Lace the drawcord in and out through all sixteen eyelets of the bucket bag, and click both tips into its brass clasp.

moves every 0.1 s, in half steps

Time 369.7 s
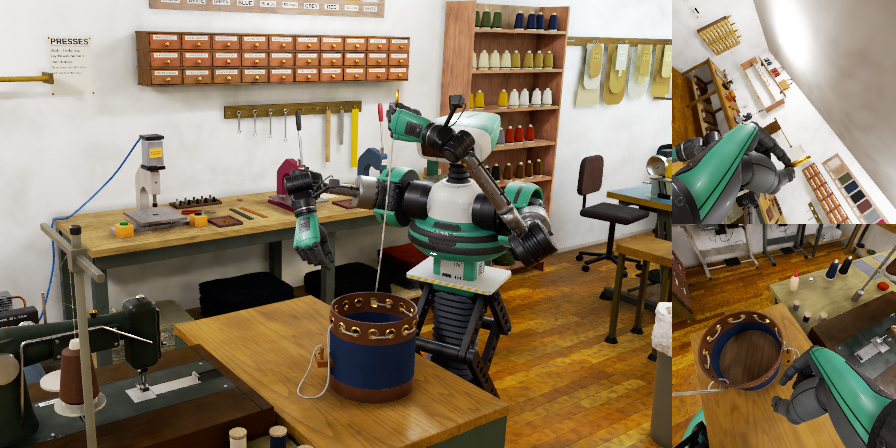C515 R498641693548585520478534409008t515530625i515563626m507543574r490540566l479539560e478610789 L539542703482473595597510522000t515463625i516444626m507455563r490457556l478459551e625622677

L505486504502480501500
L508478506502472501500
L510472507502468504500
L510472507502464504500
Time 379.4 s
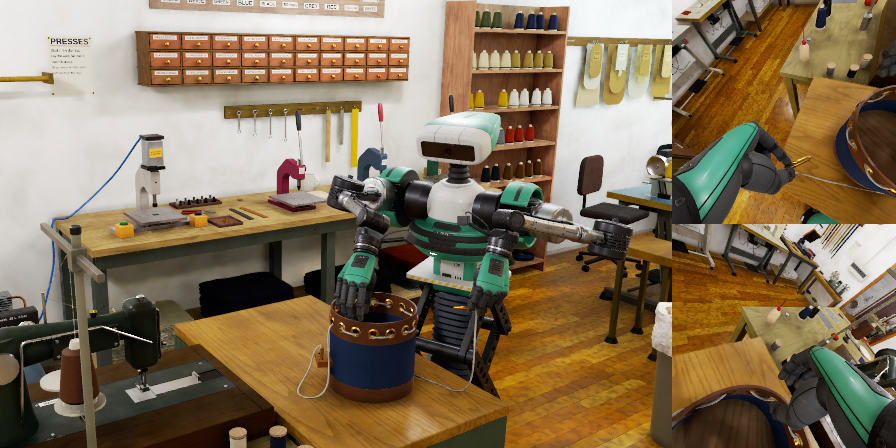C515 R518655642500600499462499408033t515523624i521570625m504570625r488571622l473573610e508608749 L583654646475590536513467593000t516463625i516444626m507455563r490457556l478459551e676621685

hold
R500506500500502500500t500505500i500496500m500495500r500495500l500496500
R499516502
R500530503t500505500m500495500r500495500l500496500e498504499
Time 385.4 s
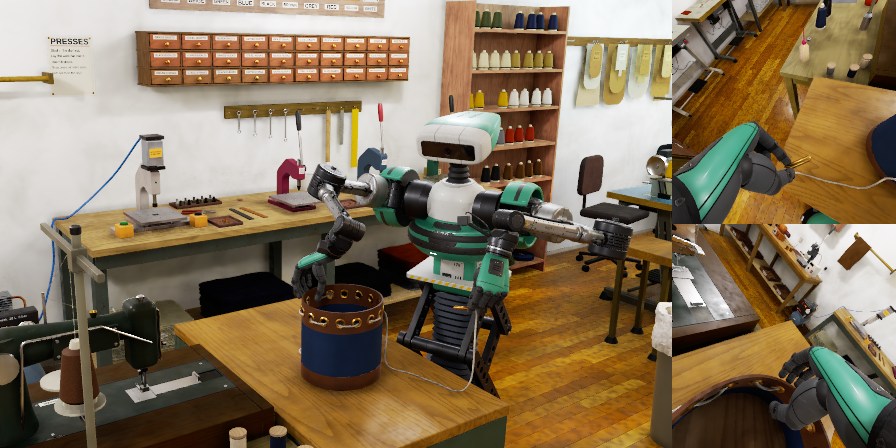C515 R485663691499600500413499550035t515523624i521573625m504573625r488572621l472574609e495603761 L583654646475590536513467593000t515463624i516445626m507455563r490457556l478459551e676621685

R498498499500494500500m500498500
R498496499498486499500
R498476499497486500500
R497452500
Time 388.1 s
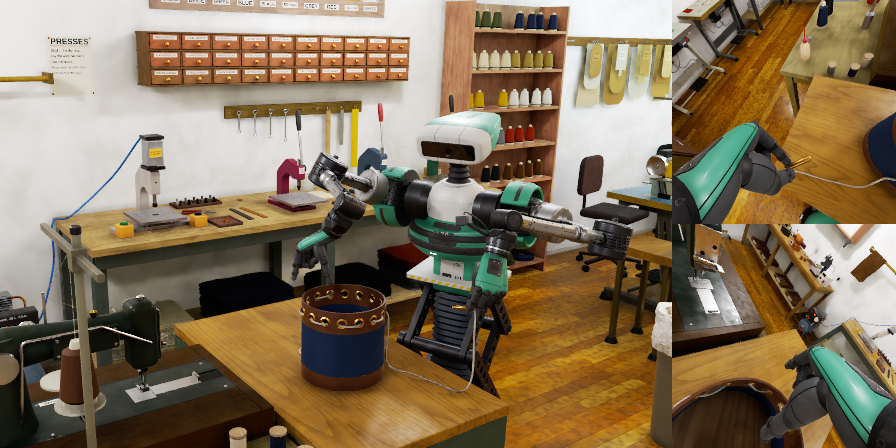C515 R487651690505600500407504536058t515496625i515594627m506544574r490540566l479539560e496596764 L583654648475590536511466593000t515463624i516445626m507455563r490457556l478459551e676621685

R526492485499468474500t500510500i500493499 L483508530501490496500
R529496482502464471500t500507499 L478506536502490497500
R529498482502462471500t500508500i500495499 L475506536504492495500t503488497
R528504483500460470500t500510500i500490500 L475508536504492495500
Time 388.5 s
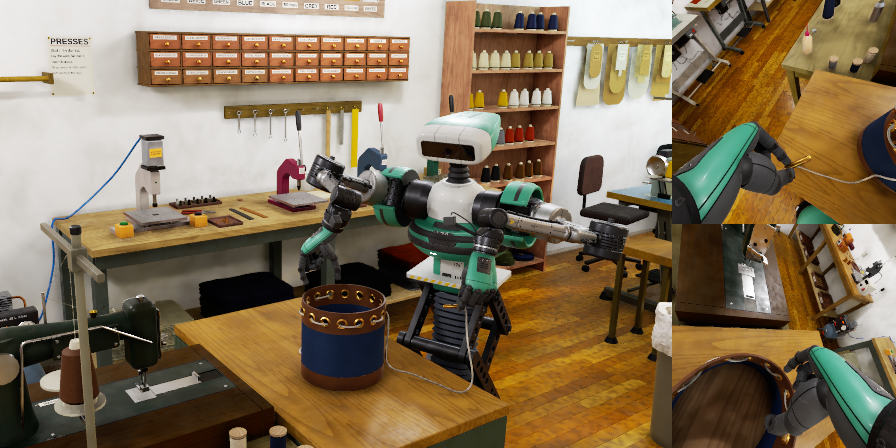C515 R494650686525597505404524511044t515507625i515588626m506544574r490540566l478539560e494597766 L578656655476590535504464593000t515463625i516445626m507455563r490457556l478459551e672621684

R525508484500460470500t500511500i500488500e491512506 L475508536502492497500
R524508485500462470500t500509500i500489500e494512501 L475508536502492497500
R527508488499462469500t500509500i500488500 L475506536502492497500
R526512489499460469500t500509500i500488500 L477508537501492498500
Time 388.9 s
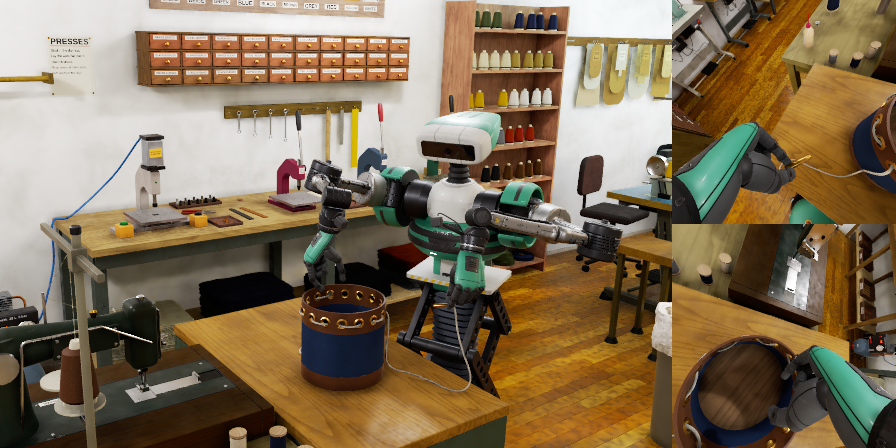C515 R500652684543589515412545483025t515518625i515573626m506544574r490540566l478539560e492600766 L573658663475590535497463593000t516463625i516445626m507455563r490457556l478459551e668621681

R526512489497460470500t500509500i500488500 L475508539501490498500
R526514492496460472500t501510500i500494500 L474512538501490498500
R526514495496460472500t500503499i500495499 L475512536500492500500
R528514496495460471500t501515496i502483495m500500498r500500498l500500498 L477512537500492500500
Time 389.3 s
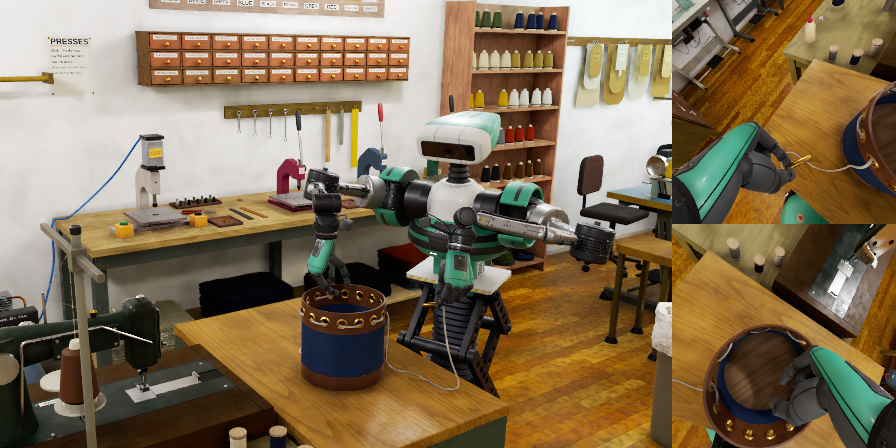C515 R505654683553580527429559461012t515527625i515564626m506544574r490540566l478539560e491606765 L568660670474590534491463592000t516463625i516445626m507455563r490457556l478459551e663622679

R530514497492460471500t500503500i500499500m500500501r500501500l501500500 L475512539500492503500e475496493
R530514500492462471500t501509498i501493498m500500499r500500499l501500499 L474512538500490503500
R530516503492462471500t500496501i499508502m500500501r500500501l500500501 L474510538500490503500
R531518506491462473500t500497501i499505501 L471512538500490503500
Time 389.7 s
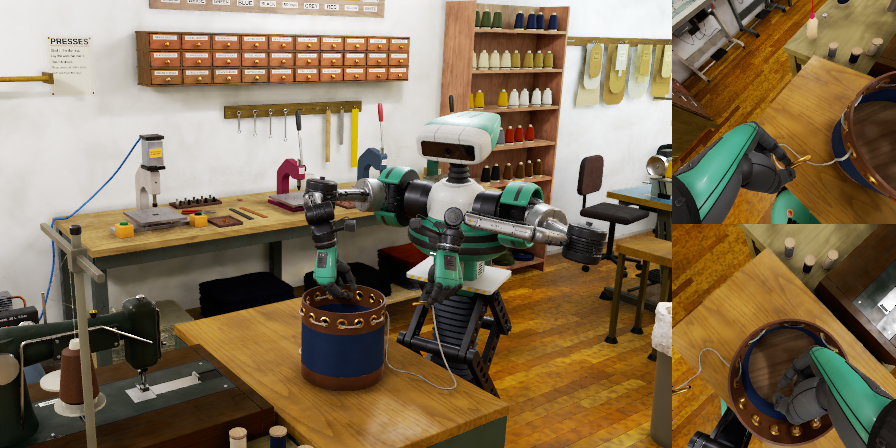C515 R513657683560569541462569439003t516533623i516558624m506544574r490540565l479539559e490613764 L561663679469590532484462591000t516463625i516445626m507455563r490457556l478459551e657622678

R532520507491462473500e500528497 L468512539500490503500
R532522507490462470500e503528492 L465512539500490503500
R532524507489462469500 L463514539499490504500t501488496
R531526509489464469500 L459514537499490504500
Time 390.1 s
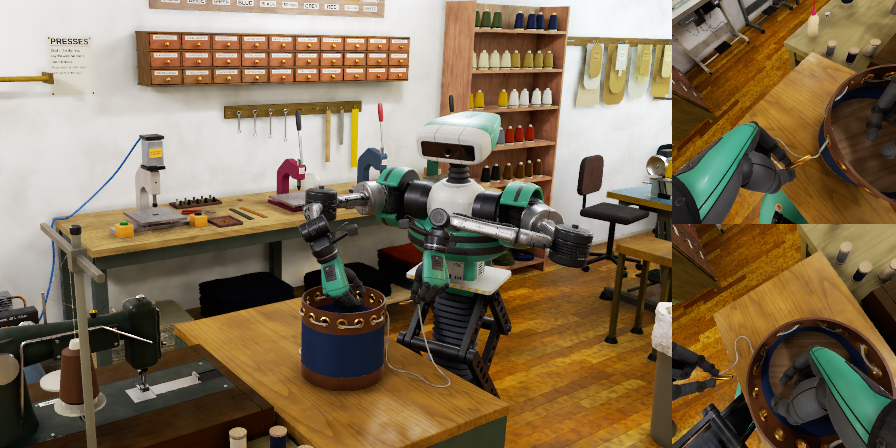C515 R520662685561559553496569427008t515530624i515562625m506544574r490540566l478539560e491620762 L553666687465589529479462590000t516463625i516445626m507455563r490457556l478459551e648623676

R532528511487466470500 L455514536499490504500
R526524509489474474500 L460512530500492503500
R518518506492482481500 L470508523499494502500
R510508503496490489500 L483502512499496502500
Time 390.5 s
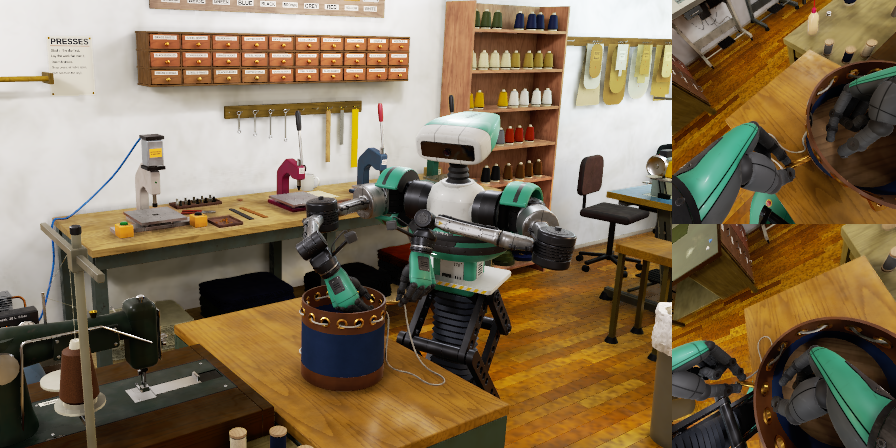C515 R524666687560553559519563424008t515530625i515562625m506544574r490540566l478539560e492627761 L546668692462589527474462589000t515463625i516445626m507455563r490457556l478459551e638625676

L495500504
hold
R500500500500500500500
hold
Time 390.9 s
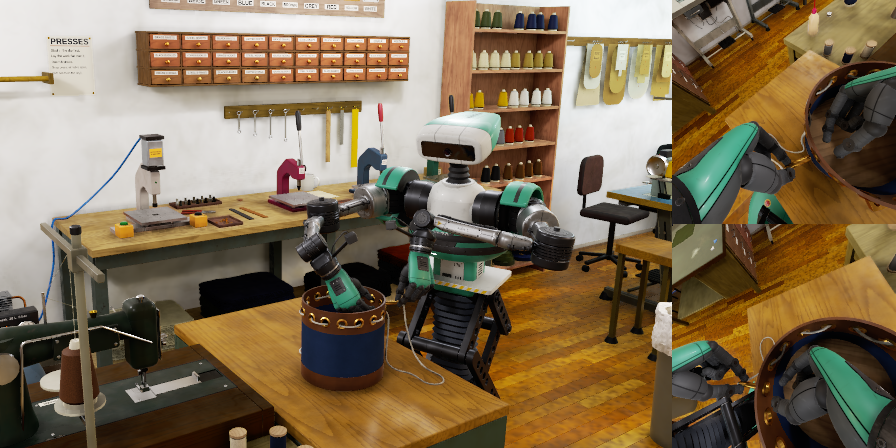C515 R525666687560553560522562424008t515530625i515562625m506544574r490540566l478539560e493628760 L545668693461588526474462589000t515463625i516445626m507455563r490457556l478459551e637625676

hold
R502500501 L494500498500502503500
R503502502 L486500495499504504500e500496500
R506504505 L478500493499504504500e493494500
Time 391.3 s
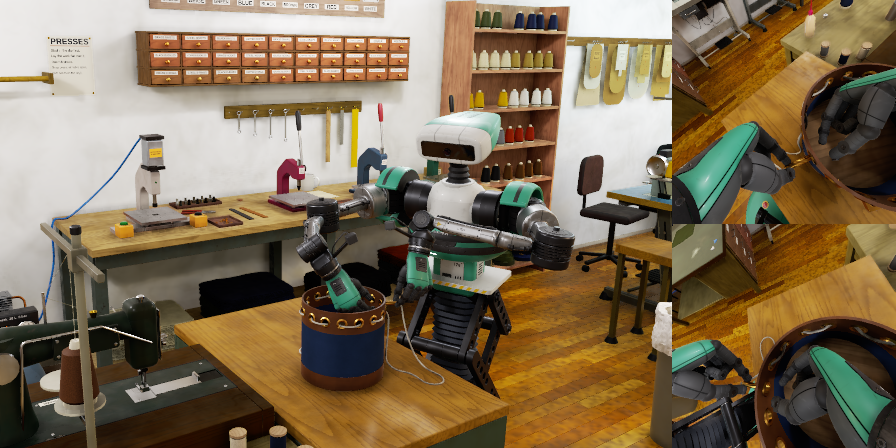C515 R525667687560553560522562424008t515530625i515562625m506544574r490540566l478539560e492628761 L544668692460588527476462589000t515463625i516445626m507455563r490457556l478459551e637625676

R508504506 L472500494
R510504507 L470500493
R509502504 L470498493
R508502503 L481498495
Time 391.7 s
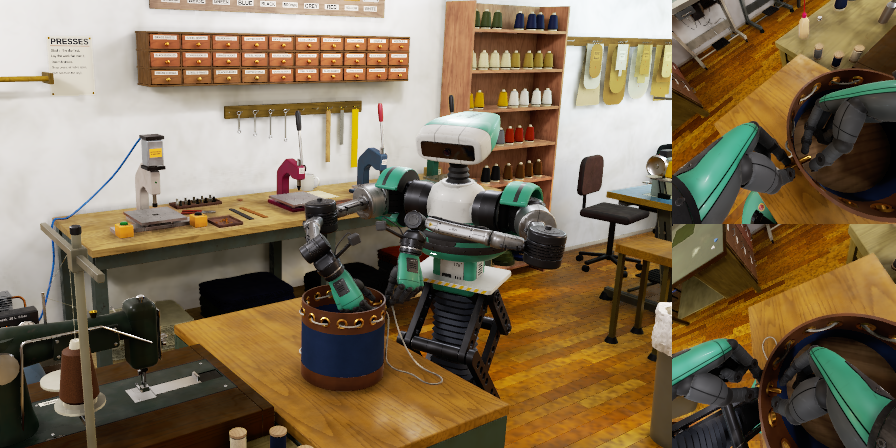C515 R527668688560553560522562424008t515530625i515562625m506544574r490540566l478539560e491628762 L537668691460588527477462590000t515463625i516445626m507455563r490457556l478459551e632624676

R503500502
hold
L500500500
hold
Rt500503500i500499500
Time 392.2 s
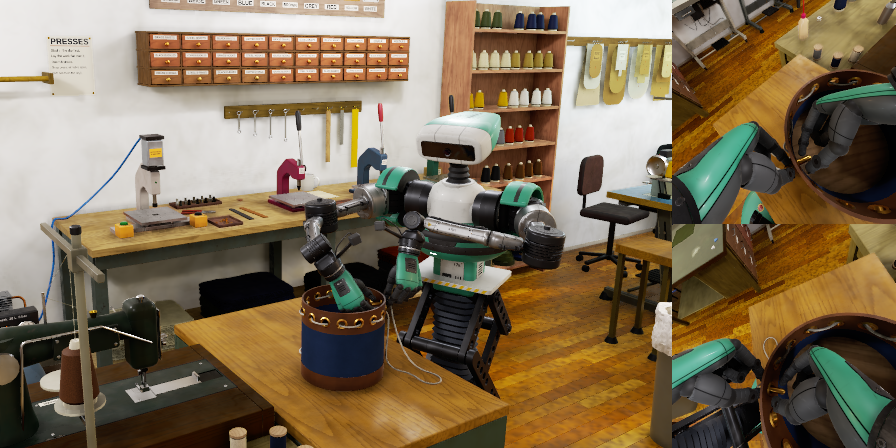C515 R527668688560553560522562424008t515530625i515562625m506544574r490540566l478539560e491629762 L537668690460587527477462590000t515463625i516445626m507455563r490457556l478459551e631624676

Rt500506500i501496500
R502498501
Rt499505500i500496500
Rt500505500i500496500
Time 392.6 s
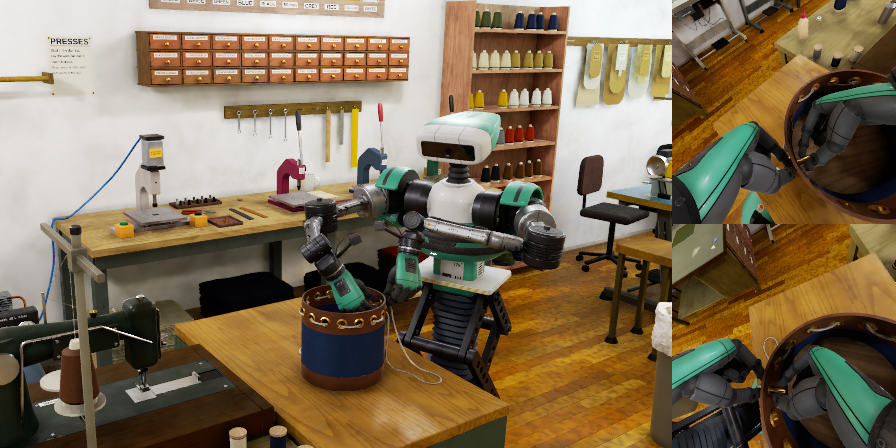C515 R527667688560553560522562424001t515536625i516559625m506544574r490540566l478539560e491629762 L537668690460587527477462590000t515463625i516445626m507455563r490457556l478459551e631624676

Rt500505500i500496500
Rt500502499i500499499
Rt501506498i501494498m500500499r500500499l501500499
Rt501510496i502490496m500500497r500500497l501500497
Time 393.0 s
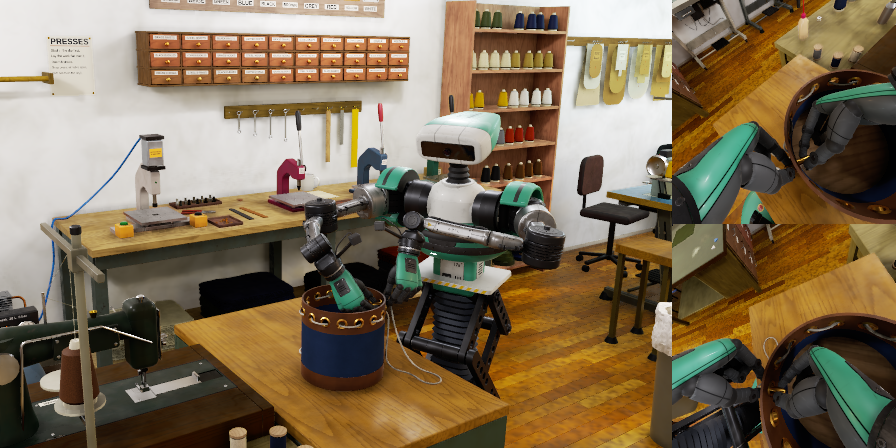C515 R527667688560553560522562424000t515537625i516557625m506544574r490540565l479539559e491629762 L537668690460587527477462590000t515463625i516445626m507455563r490457556l478459551e631624676

Rt501512496i502488496
Rt501512496m500500497r500500497
Rm500500497r500500497l501501497
Rm500500497
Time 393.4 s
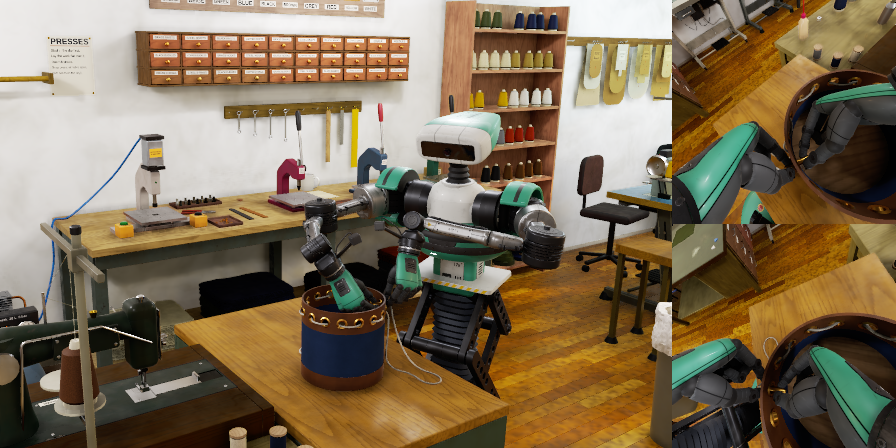C515 R527667688560553560522562424000t515538624i516557625m506544570r490540562l479540556e491629762 L537668690460587527477462590000t515463625i516445626m507455563r490457556l478459551e631624676

Rm500500497r500500497 Lt501490497i502511497
Rm500500497r500500497l500500498 Lt501496499i501504499
Lt500501500i500500499
Rm500500497r500501497l500500498 Lt500501500i500499500
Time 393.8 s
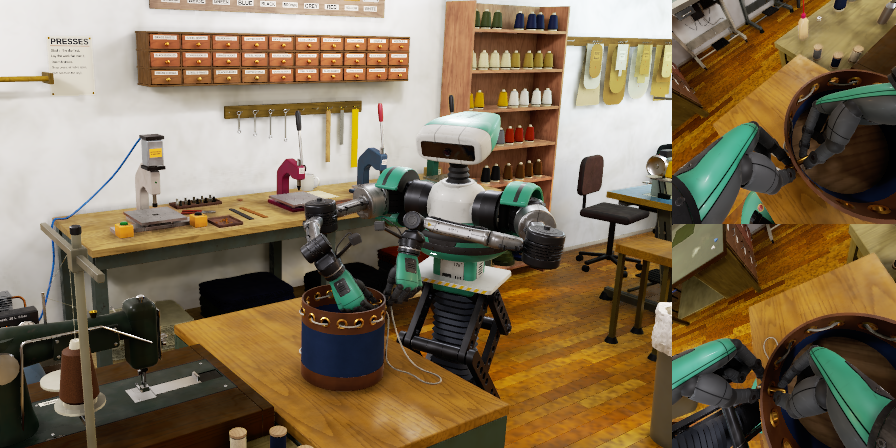C515 R527667688560553560522562424000t515538624i516557625m506544567r490540559l479540553e491629762 L537668690460587527477462590000t515465625i516444626m507455563r490457556l478459551e631624676

Lt500502500i499498500
Lt500502500i499498500
Rm500501498r499501499l500501499 Lt500504499i499495499m500500501r500500501
Lm500499504r500502503l500501504
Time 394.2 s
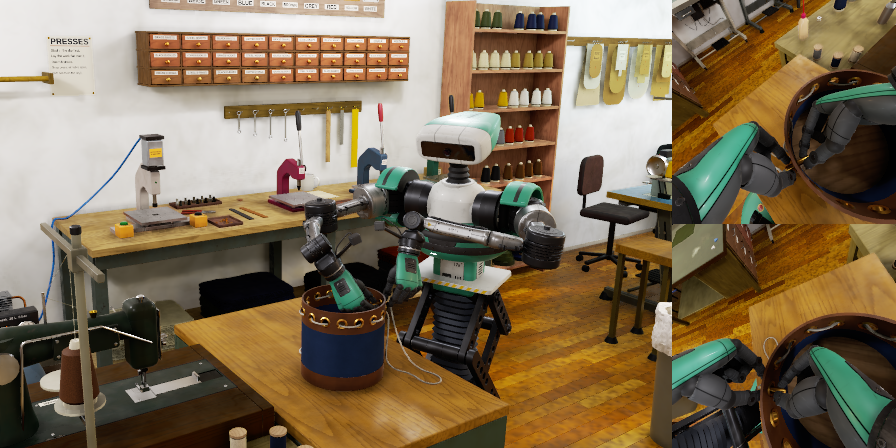C515 R527667688560553560522562424000t515538624i516557625m506545564r490541557l479541552e491629762 L537668690460587527477462590005t515468625i516441626m507455564r490458556l478459551e631624676

Lt500501499m500500505r500502506l500501503
Rm500500499r500502499l500501499 Li500499500m500503506r500501504l501503504
Lt500499500m500502506r500500503l501502503
Lr500500502l501501503
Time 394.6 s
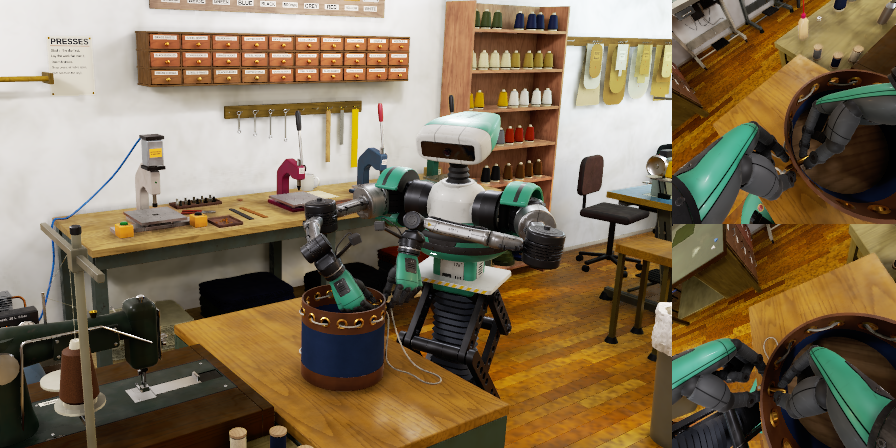C515 R527667688560553560522562424000t515538624i516557625m506545563r490543556l478542551e491629762 L537668690460587527477462590006t515468624i515438626m507457571r490459562l479461556e631624676

Lm499499504r500500502
R494498498 L503496500r500500502l500500502
R484498495 L507494500r500500502l500500502
R475496493 L510492500m500500501r500500502
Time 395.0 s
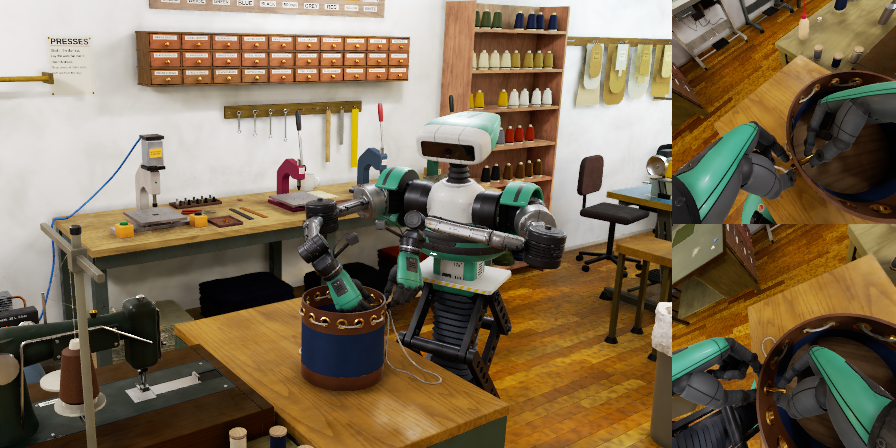C515 R526667688560553560522562424000t515538624i516557625m506545563r490543556l478542551e492628762 L537668690460587527477462590006t515468624i516438626m506456574r490459564l479461558e632624676

R473496492 L513490500r500500502
R476496492 L511488498
R478494493 L510488497
R478494493 L508488499
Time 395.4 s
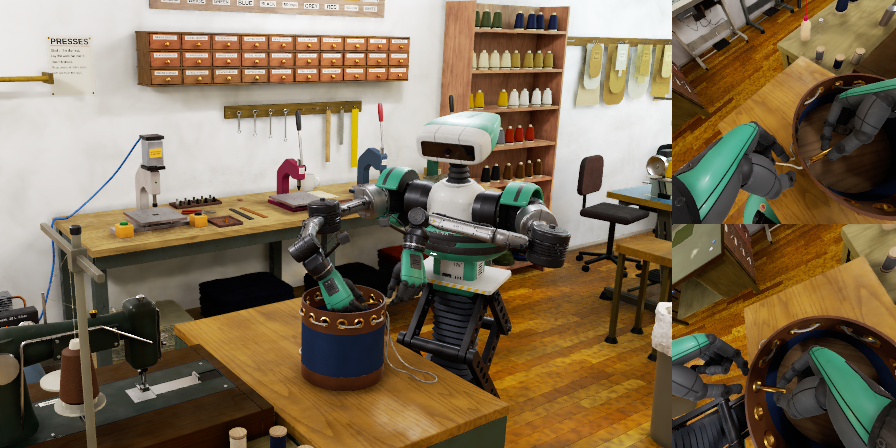C515 R520666686560552560522562424000t515538624i516557625m506545563r490543556l478542551e494628759 L540666690460587527477462590006t515468624i516438626m506457574r490459566l479461559e634623676

R480496493 L508488499
R488498496 L504490498
hold
hold
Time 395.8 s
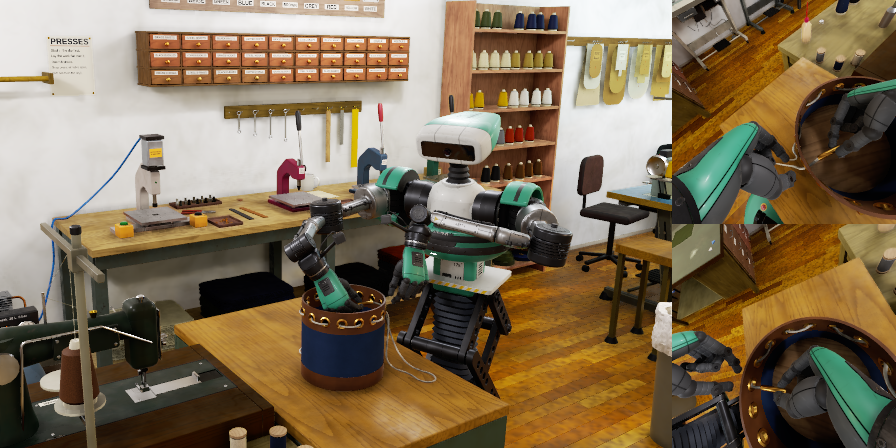C515 R518666685560553560522562424000t515538624i516557625m506545563r490543556l478542551e495627758 L541664689460587527477462590006t515468624i516439626m506457574r490459566l479461559e635623676

L502500501
hold
R500500500
R494498498 Lt500502500i500498500
R482492494
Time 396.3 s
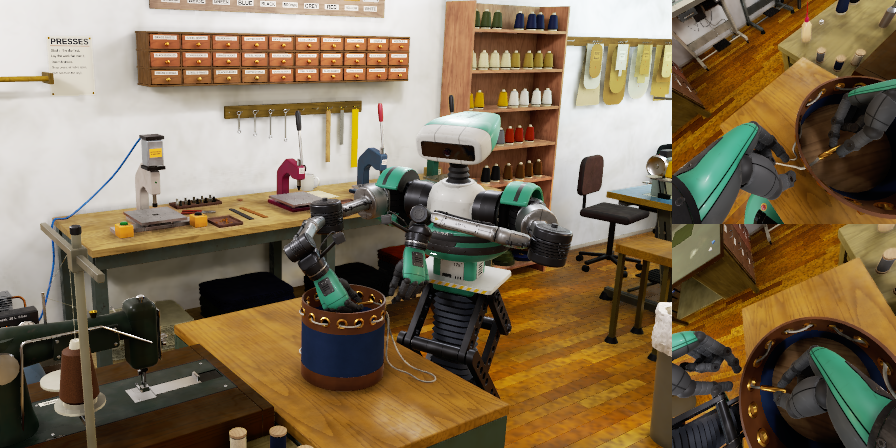C515 R517666685560553560522562424000t515538624i516557625m506545563r490543556l478542551e495627757 L541664690460587527477462590006t515468624i516438626m506457574r490459566l479461559e635623676

R478486493503506500500 L497494500500506500500
R488482503508518496500 L492482497498518496500
R502480514515532494500e460496543 L486470495498532493500
R507480523519542492500e446498562 L481462498494542491500
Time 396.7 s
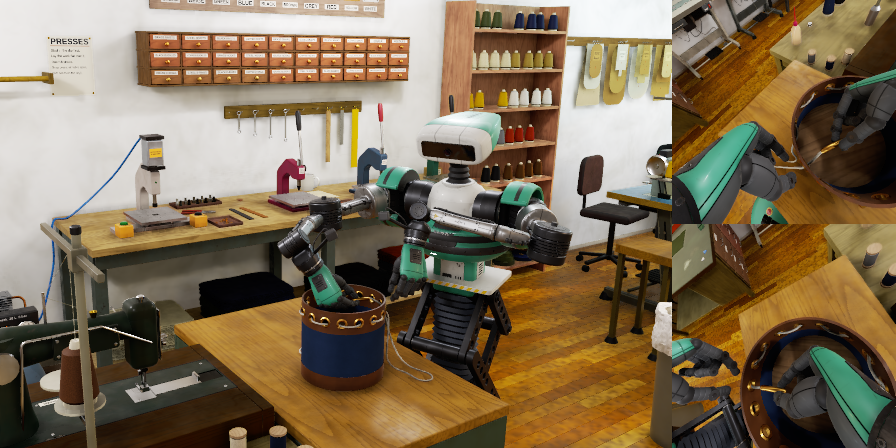C515 R515662685568548555514566426000t515538624i516557625m506545563r490543556l478542551e493626760 L540661689465589531488463592008t515470624i516437626m506456574r490459566l479461559e634621676

R511478526517546490500e444500570 L477460500494546491500
R512476527517548490500 L476462499493546492500
R512474527517548490500 L474464498495548494500
R515474529516548492500 L477464497494548495500
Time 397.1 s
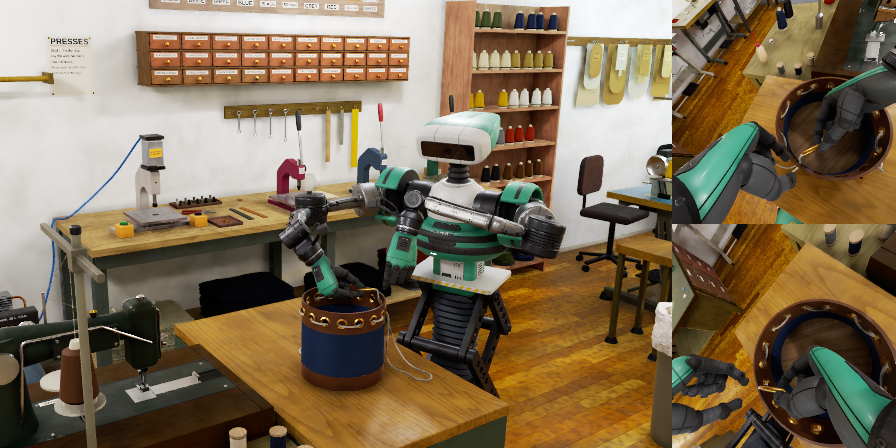C515 R518658689585538536496573432000t515538624i516557625m506545563r490543556l478542551e482626776 L536654689481591536514467593008t515470624i516437626m506456574r490459566l479461559e630617677

R514476531515546494500 L477468500494546495500
R514476531513544492500 L479472501494542495500e481480505
R512480524510536493500 L480480503494534498500
R509488514505522496500 L489496504496520499500
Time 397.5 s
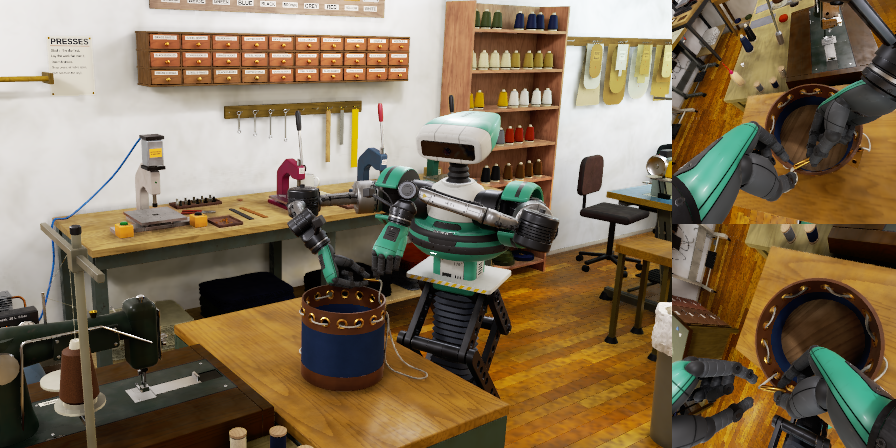C515 R521653694595531510479580444000t515538624i516557625m506545563r490543556l478542551e476624791 L531647689496593535542469585008t515470624i516437626m506456574r490459566l479461559e626614678

R505496506503510500500 L495516506498510499500
L500524507500504500500
L500522507
L501512506
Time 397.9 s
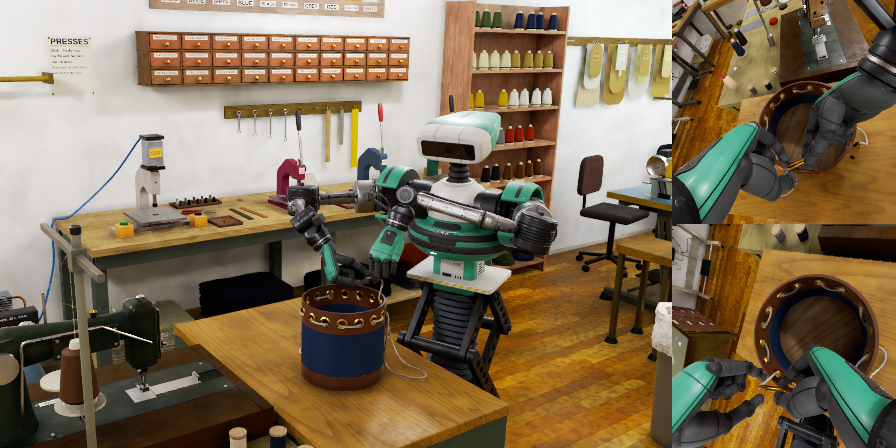C515 R522652695595530503476582448000t515538624i516557625m506545563r490543556l478542551e476624793 L530651690499594535548470583008t515470624i516437626m506456574r490459566l479461559e625616678

hold
hold
L500500500
Lt500495500i500505500
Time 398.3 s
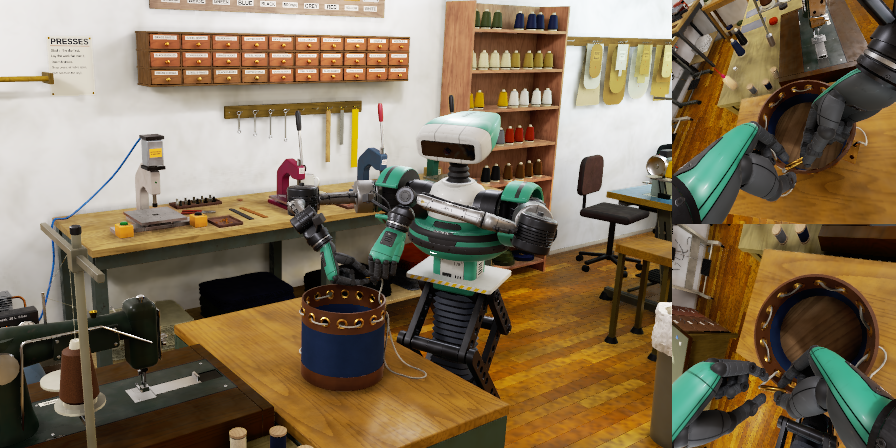C515 R522652696595530503476582447000t515538624i516557625m506545563r490543556l478542551e476624793 L530651691498594535548470583008t515470624i516437626m506456574r490459566l479461559e625616678

hold
Lt500495500i500506500
Lt500496500i501506500
Lt500496500i501506500
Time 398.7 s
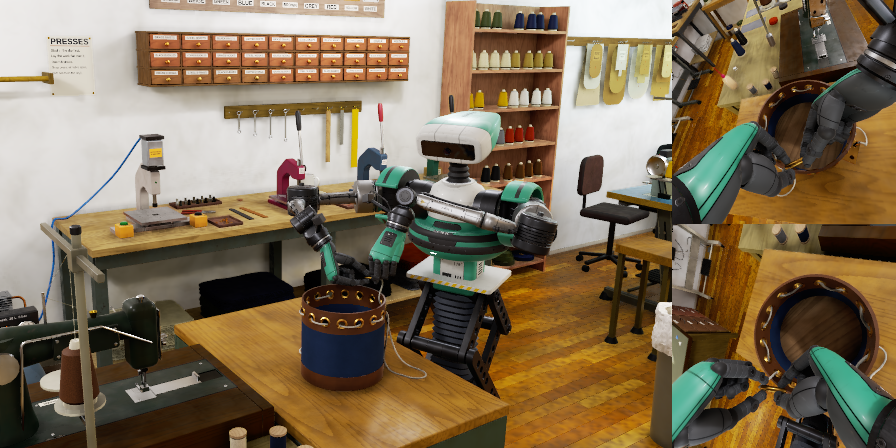C515 R522652696595530503476582447000t515538624i516557625m506545563r490543556l478542551e476624793 L530651691498594535548470583000t515465625i516443626m506456574r490459566l479461559e625616678

Lt500499500i500503500
Lt500495498i500505497m500500499r500500499
Lt501491497i502509496m500500497r500500497l501500498
Lt501489496i502510496
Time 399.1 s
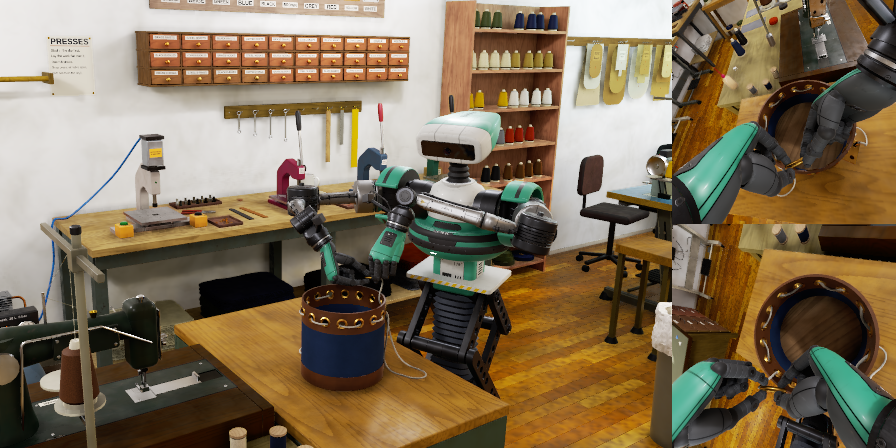C515 R522652696595530503476582447000t515538624i516557625m506545563r490543556l478542551e476624793 L530651691498594535548470583000t515464624i516444625m506456573r490459564l479461558e625616678

Lm500500497r500500497l501499497
Lm500500497r500500497l501500497
Lm500500497
Lm500500497r500500497l500500498
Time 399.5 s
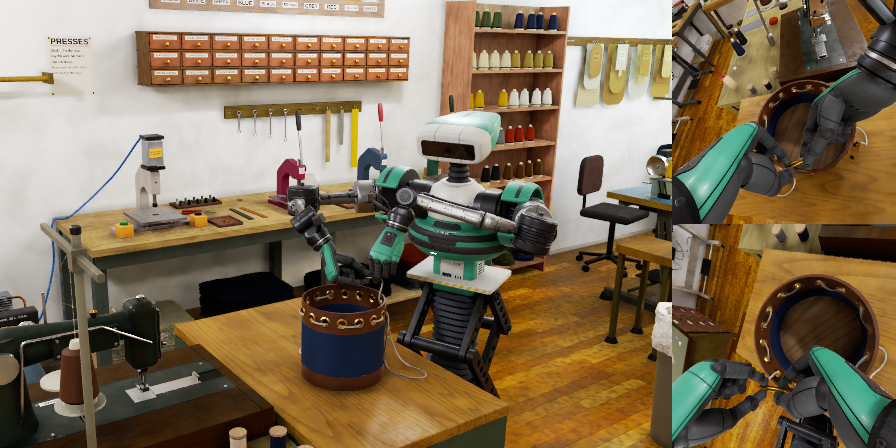C515 R522652696595530503476582447000t515538624i516557625m506545563r490543556l478542551e476624793 L530651691498594535548470583000t515463624i516444626m506456569r490460561l480461555e625616678

Rt501507498i501493498
Rt500501500i500499500 Lm500500497r500500497l500500498
Rt500499500i500501500
Rt500498500i500501500 Lm500500497r500499498l500499498
Rt500498500i500502500
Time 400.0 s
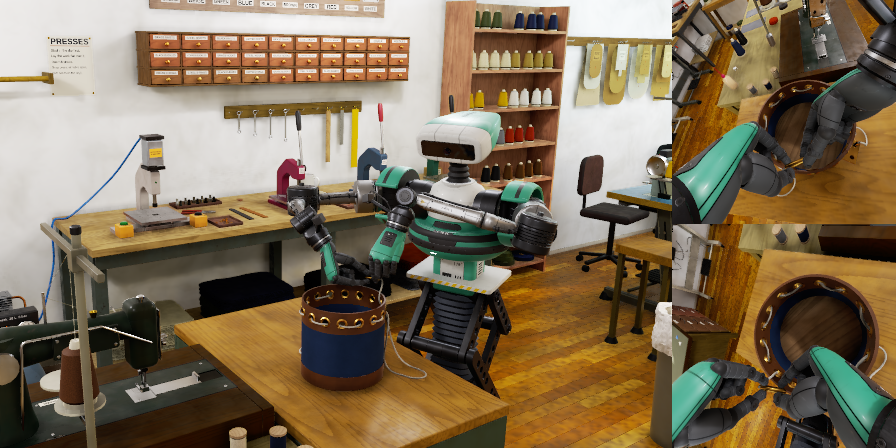C515 R522652696595530503476582447001t514536625i516558625m506545563r490543556l478542551e476624793 L530651691498594535548470583000t515463624i516444626m506456566r491459558l479461553e625616678

Rt500498500i499503500 Lm500500497r499499499
Rt500495500i499505500m500499503r500498502l500499502
Ri499504500m500498504r500499504l500499503 Lm500499498r499499499l500499499
Rm500499508r500498507l501498506
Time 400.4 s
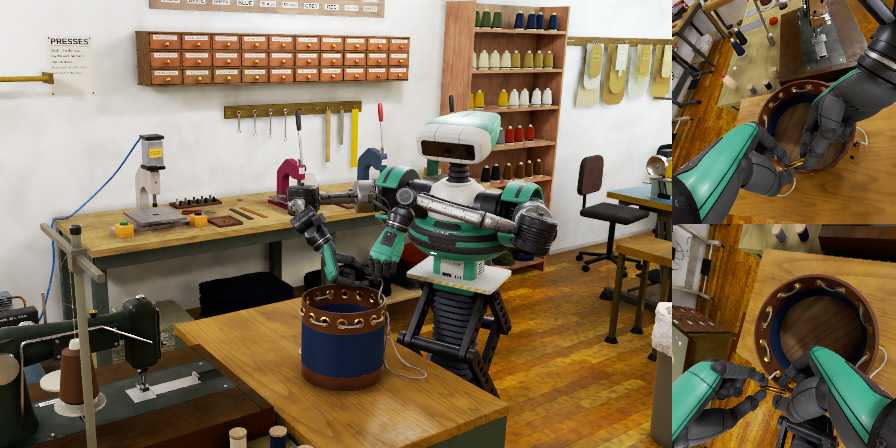C515 R522652696595530503476582447006t514532625i515562625m506544565r490542558l478541552e476624793 L530651691498594535548470583000t515463624i516444626m506456563r490459557l478459552e625616678

Ri500501500m500500505r500499506l500499504
Rt501499500m500500503r500500504l500500503
Rm500500502r500500502l500500502
R494498501m500500502r500500502
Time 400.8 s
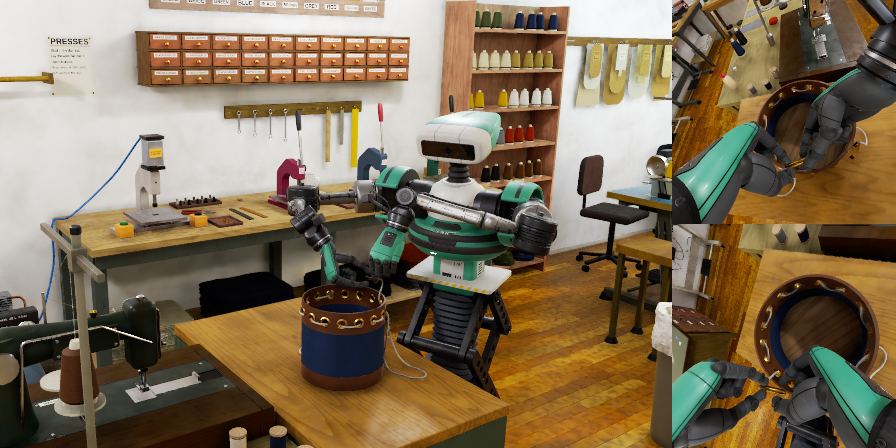C515 R522652696595530503476582447008t515530625i515563625m507543570r490541564l478540557e476624793 L530651691498594535548470583000t515463624i516444626m506455563r490458556l478459551e625616678

R483494500m500500502
R473490499m500500502r500500502l501500501
R470488500501500498500m500500502 L500500500500502500500
R477488507502502494500 L496502499503508500500
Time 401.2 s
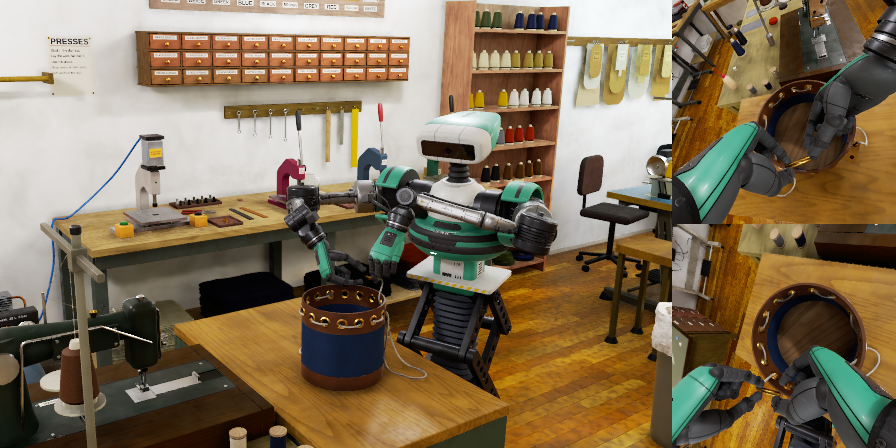C515 R517650695595530503476582448008t515530625i515563625m507543573r490541566l479540558e476624793 L530652691499594535548470582000t515463624i516444626m506455563r490458556l478459551e625616678

R493488520504508485500r500499500l500499501 L491506496506520499500
R504486531507512478500 L484508495507534498500t502491497r500499499l500499500
R510486540507514470500 L478508496507544498500
R512488544507516468500e493506562 L475508496507550498500
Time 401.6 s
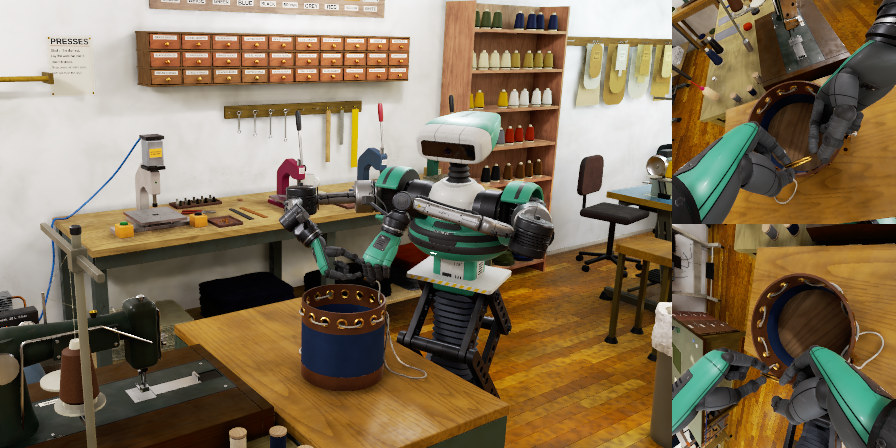C515 R517647700598518498483586452008t515530625i515563625m507543574r490540566l478539559e474625800 L528653690506592538562467571000t515463624i516444626m506455563r490457556l478458551e623618678

R513494545507518468500 L477512497507552500500
R516500542508520466500 L478512499506552502500
R520506540508522466500 L481512498506552502500
R521512536508524466500 L484516501506552502500e470508510
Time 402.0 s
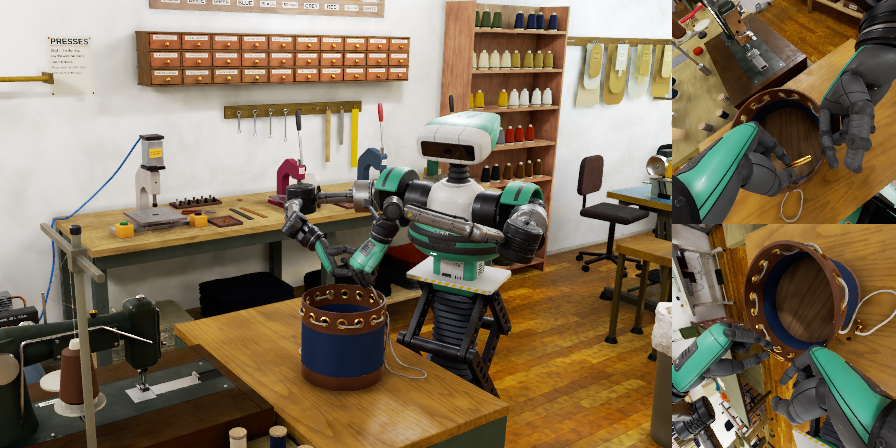C515 R521646709598492482500591458008t515530625i515563625m507543574r490540566l478539559e474627815 L523656689523590537585463537000t516463624i517444626m506455563r490457556l478458551e616622680

R521520529509524464500 L487516500506552505500
R521528521511524463500 L487516500505552506500
R522534511509524462500 L488520499504552508500
R520538503509524464500 L490520500504550511500
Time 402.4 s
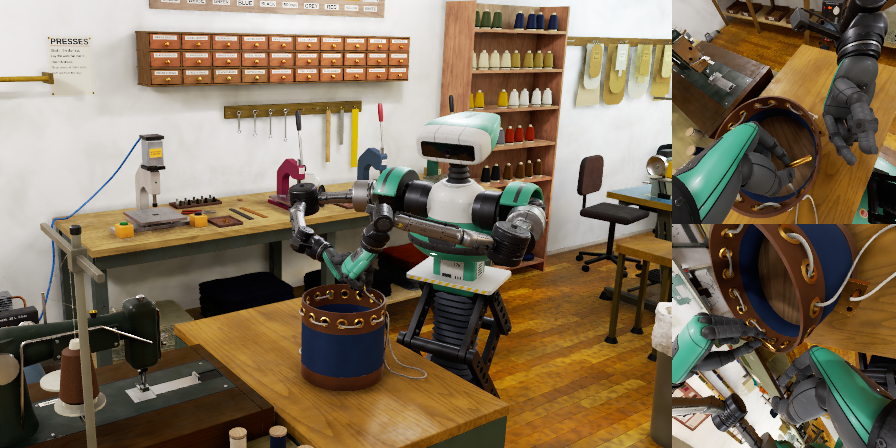C515 R525650713587468464518591463008t515530625i515563625m507543574r490540566l478539559e476631825 L521660689532590530594466501000t516463624i517444626m506455563r490457556l478458551e610625682

R520538497510524467500 L492516501506546509500
R519536495507522470500e509534514 L494514501504542508500
R516536492506522472500e515554514 L496514502503538510500
R514538491505522474500e520566513 L496516502503538510500
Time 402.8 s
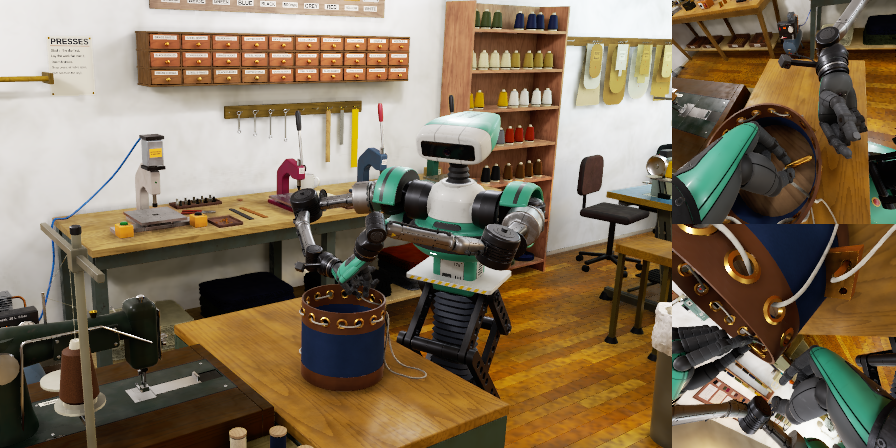C515 R528658711571452448533587464008t515530625i515563625m507543574r490540566l478539559e478638828 L519663689534591523592473470000t516463624i517444626m506455563r490457556l478458551e604627685

R514540488505522474500e525570514 L496516502503538510500
R514546485505524471500e534580515 L498516503503540512500
R512550484504526468500e542586514 L499516504505542514500
R508544486504522475500e542572511 L500514503504536511500
